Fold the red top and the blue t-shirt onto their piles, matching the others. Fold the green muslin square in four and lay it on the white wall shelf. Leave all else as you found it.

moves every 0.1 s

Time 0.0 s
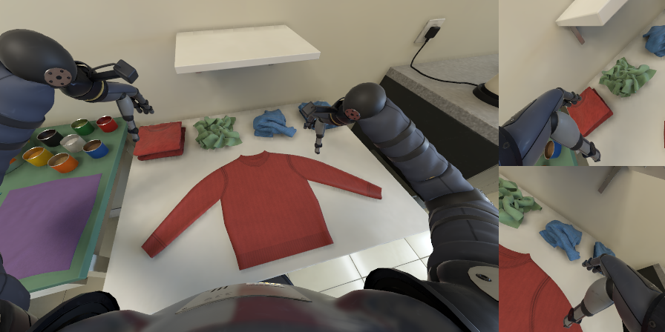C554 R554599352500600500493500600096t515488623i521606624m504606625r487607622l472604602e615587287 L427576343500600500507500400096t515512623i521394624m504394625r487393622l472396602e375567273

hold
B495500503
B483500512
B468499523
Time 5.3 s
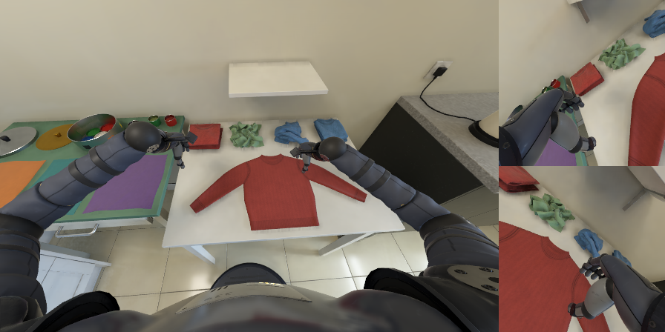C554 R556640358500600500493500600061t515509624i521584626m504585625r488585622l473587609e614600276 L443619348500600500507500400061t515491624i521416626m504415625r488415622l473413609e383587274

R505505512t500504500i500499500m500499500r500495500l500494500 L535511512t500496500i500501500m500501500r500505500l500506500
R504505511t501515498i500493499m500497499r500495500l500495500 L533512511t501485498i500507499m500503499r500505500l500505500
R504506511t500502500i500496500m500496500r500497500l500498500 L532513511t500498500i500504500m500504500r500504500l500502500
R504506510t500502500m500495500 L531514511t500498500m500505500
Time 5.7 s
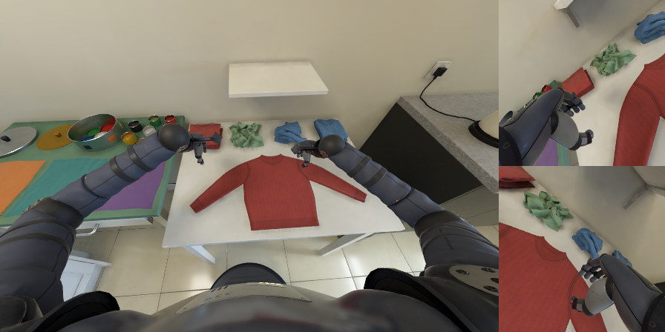C554 R558643363500600500493500600042t516521624i521576625m504579625r488577622l473579609e612601277 L457624353500600500507500400042t516479624i521424625m504421625r488423622l472421609e394593283

R504507510i500500501m500499500l500498500 L531515511i500500501m500501500r500502500l500502500
R504507510t501513498i500493499m500498499 L530516511t500487498i500507499m500502499
R504507509t499500500i500499500m500499500 L529517511t499500500i500501500m500501500
R504507508t500498500 L528518511t500502500e525506512
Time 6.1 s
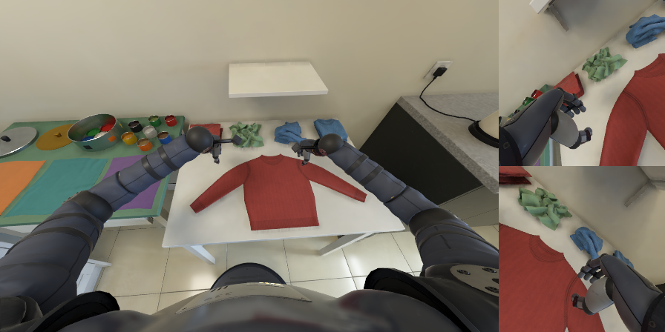C554 R560646368500600500493500600033t516526623i521572625m504576625r488576622l473578609e611601279 L471631358500600500507500400033t515474623i521428625m504424625r488424622l472422609e406598289

R503508508m500499501 L528518511e524505511
R503508508i500502500 L527518511i500498500
R503508507 L526519511
R503509507 L525519511
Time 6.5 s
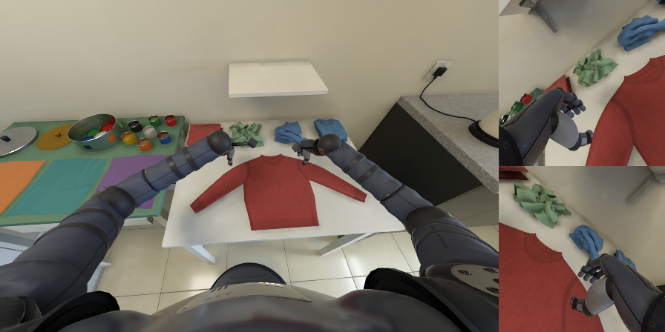C554 R561649371500600500493500600041t515519624i521575626m504575626r488576622l473578609e609602280 L481638363500600500507500400042t515481624i521425626m504424625r488424622l472422609e417600293

R502510506 L524520510
R502511506 L523522510
R502511506 L522524510
R502511505 L520525510
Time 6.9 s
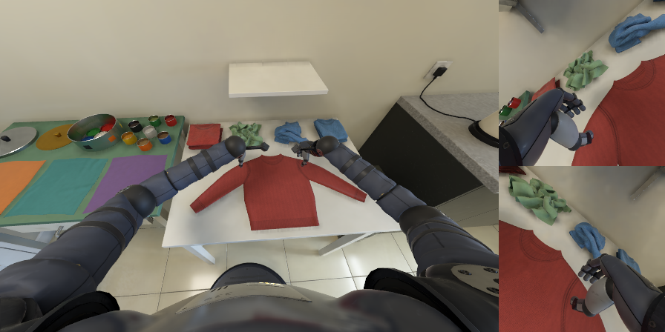C554 R562653373500600500493500600042t515519624i521575626m504575626r488576622l473578609e607603281 L491647367500600499507500400042t515481624i521425626m504424625r488424622l472422609e428603295

R502511505 L517525509
R502509503 L513520506
R501505502 L508513504
R500502501 L504506502
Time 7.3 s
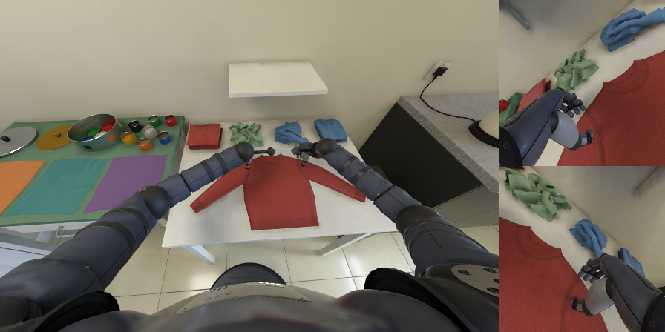C554 R563658375500600500493500600042t515519624i521575626m504575626r488576622l473578609e605604281 L498657370500600499507499400042t515481624i521425626m504424625r488424622l472422609e436604295

hold
hold
hold
R500503499 L500503500e499498501
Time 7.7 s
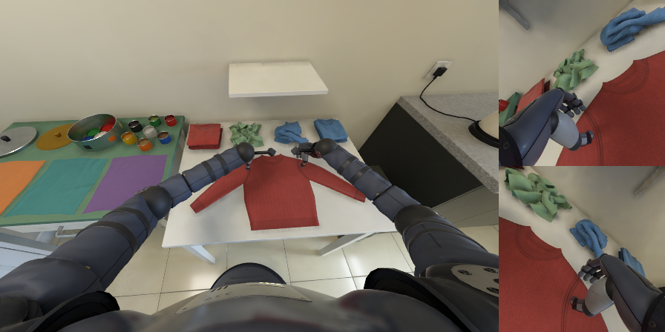C554 R563658376500600500493500600042t515519624i521575626m504575626r488576622l473578609e605604282 L499658371500600500507500400042t515481624i521425626m504424625r488424622l472422609e437604295

R500507499 L500507500
R500509499 L499508500
R500509500 L500508499
R500509499 L500508499
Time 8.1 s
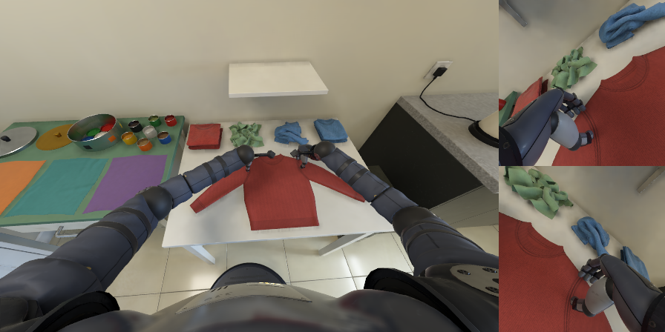C554 R563662375500600500493500600042t515519624i521575626m504575626r488576622l473578609e605605281 L499662371500600500507500400042t515481624i521425626m504424625r488424622l472422609e437605295

R500508499 L500508499
L500505499
R500502499
L500502500
hold
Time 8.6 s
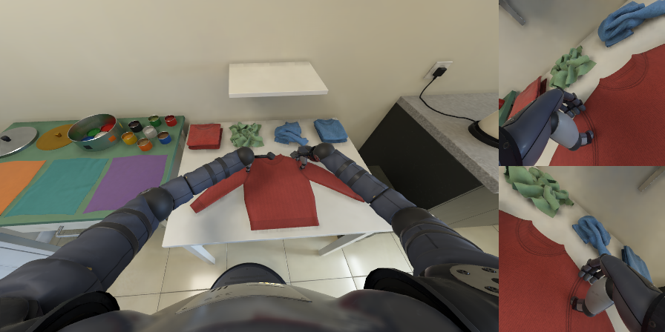C554 R563663375500600500493500600041t515519624i521575625m504575625r488576622l473578609e604606281 L499663371500600500507500400042t515481624i521425625m504424625r488424622l472422609e438605295

Rt500503501i500496500m500496500r500496500l500497500 Lt500497500i500504500m500504500r500504500l500504500
Rt500504501i500495500m500495500r500495500l500496500 Lt500496500i500505500m500505500r500505500
Rt500505500i500495500m500495500r500495500l500496500 Li500505500r500505500l500504500
Rt500506500i500495500m500495500r500495500l500496500 Lt500496500i500505500m500505500r500505500l500504500
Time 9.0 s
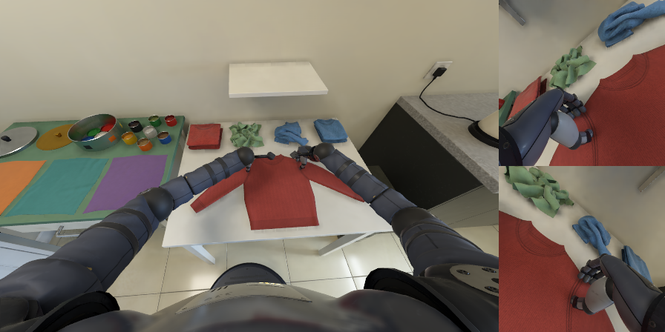C554 R563663375500600500493500600035t515521625i521571625m504570625r488572622l473574609e604606281 L499663371500600500507500400036t515479624i521428625m504429625r488429622l472426609e438605295

Rt500506500i500495500m500495500r500495500l500496500 Li500505500m500505500r500505500l500505500
Rt500505500i500494500m500495500r500495500l500496500 Lt500496500i500505500m500505500r500505500l500505500
Rt500506500i500494500m500495500r500495500l500495500 Li500506500m500505500r500505500l500505500
Rt500507500i500494500m500495500r500495500l500495500 Lt500496500i500506500m500505500r500505500l500505500
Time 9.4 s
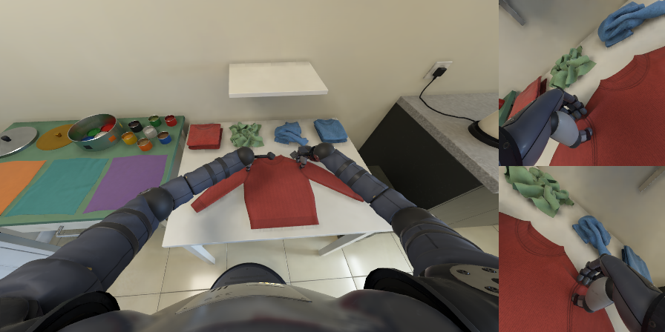C554 R563663375500600500493500600025t515525625i521565626m504565625r488566622l472569609e604606281 L499663371500600500507500400027t515476624i521433626m504434625r488435622l472432609e438605295

Ri500494500m500495500r500495500l500495500 Lt500496500i500506500m500505500r500505500l500506500
Rt500507500i500494500m500495500r500495500l500494500 Lt500496500i500506500m500505500r500505500l500506500
Rt500508499i500494500m500495500r500495500l500494500 Lt500495500i500506500m500505500r500505500l500506500
R500503501t500508499i500494500m500494500r500494500l500494500 Lt500495500i500506500m500505500r500505500l500506500
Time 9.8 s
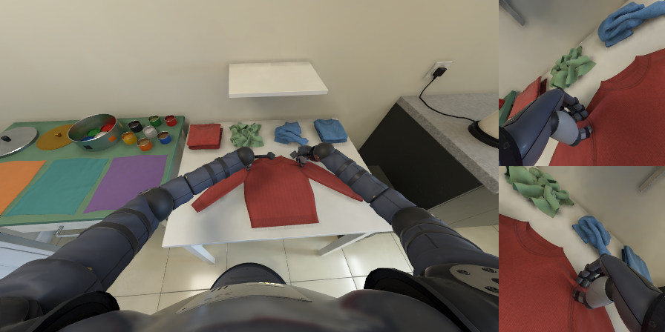C554 R563663375500600500493500600010t515532625i521558626m504558626r488559622l472561609e604606281 L499663371500600500507500400016t515471624i521441626m504441625r488442622l472440609e438605295

Rt500508499i500493499m500494499r500494500l500494500 Lt500495500i500507500m500505500r500505500l500506500
Ri500493499m500494499r500494500l500494500 Lt500495500i500507500m500505500r500505500l501506500
Rt500506500i500493499m500495500r500494500l500494500 Lt500494500i500507499m500505500r500505500l501506500
Rt500502499i500494499m500495500r500494500l500494500 Lt500494500i500508498m500505500r500506500l500506500
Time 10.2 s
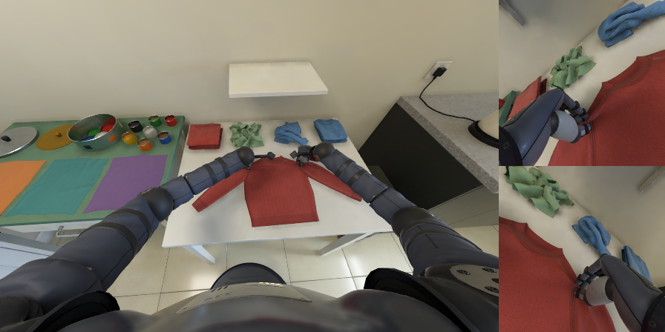C554 R563663376500600500493500600002t515536625i521552626m504552626r488551622l472554610e604606281 L499663371500600500507500400005t515467625i521448626m504447625r488448622l473447610e438605295

Ri500494498m500495500r500495500l501494500 Lt500494500m500505500r500506500
Rt501511497i499494498m500497498 Lt500492500m500505500
Rt503526491i498488495m500495496 Lt500490498i499504499m500502499
Rt505539482i498481491m501491494 Lt502475491i498513495m500507497
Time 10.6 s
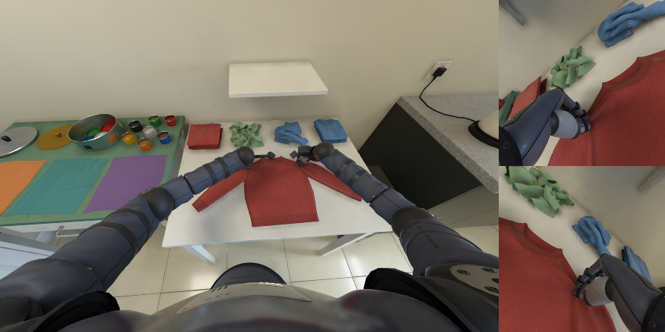C553 R563663376500600500493500600000t514536625i520551626m503552626r488547622l473549610e604606282 L499663371500600500507500400000t515465626i521450626m504450626r488453622l472451610e438605295

Rt506542478i498478489m501489494 Lt504462481i497521490m501511494
Lt505458477i498523488m501513493
hold
Lt505458478
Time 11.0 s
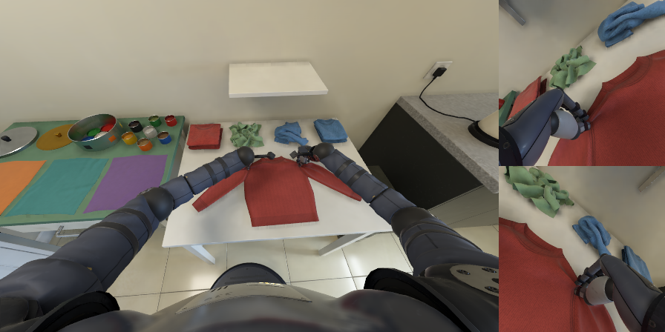C553 R563663376500600500493500600000t515538625i521551626m503552626r488547622l473549610e604606281 L499663371500600500507500400000t515464625i521451625m506450626r488453622l472451610e438605295

Ri498477489m502488494
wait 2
Rt506540479
Ri498476488m503490495
R501502500 L499502501
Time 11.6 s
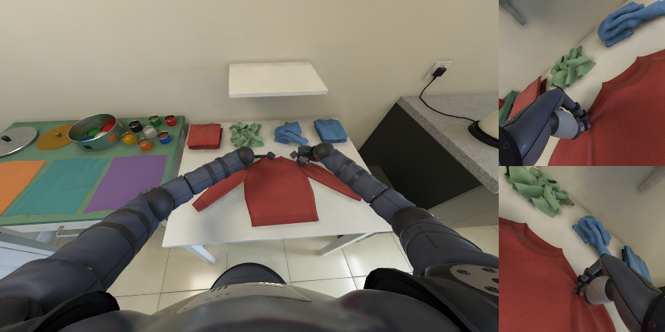C553 R563663376500600500493500600000t515539625i521552626m503550625r488547622l473549610e604606281 L499663371500600500507500400000t515464625i521450625m506450626r488453622l472451610e438605295

R501496500m502489494 L499496501
R500490501i497475488 L499490501
R500481502 L500482501
R500476501 L500476501
